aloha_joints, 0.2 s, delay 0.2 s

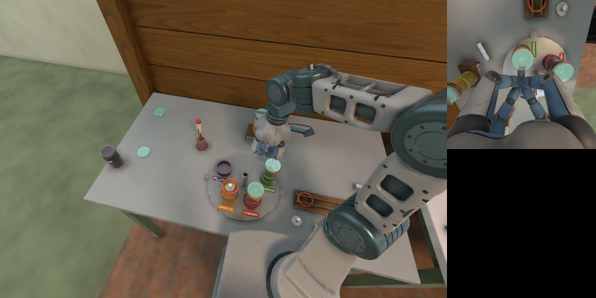R joints 34 -78 2 119 0 59 -85, 420 127 191, 0 0 -100, -63 77 0, 11, tips 0 -16 156, 14 0 155, 0 14 155, -16 0 156. Torso joints 597. Base. Camera 10 180 758, 56 13 -82, 23 -97 0
[0.593, -1.370, 0.042, 2.068, -0.002, 1.027, -1.477, 0.07, 0.000, -0.016, 0.156, 0.014, 0.000, 0.155, 0.000, 0.014, 0.155, -0.016, 0.000, 0.156, 0.597, 0.000, 0.000, 0.000]

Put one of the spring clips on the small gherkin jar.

[0.666, -1.380, 0.019, 2.163, 0.001, 0.966, -1.640, 0.00, 0.000, -0.009, 0.152, 0.005, 0.000, 0.150, 0.000, 0.005, 0.150, -0.005, 0.000, 0.150, 0.597, 0.000, 0.000, 0.000]
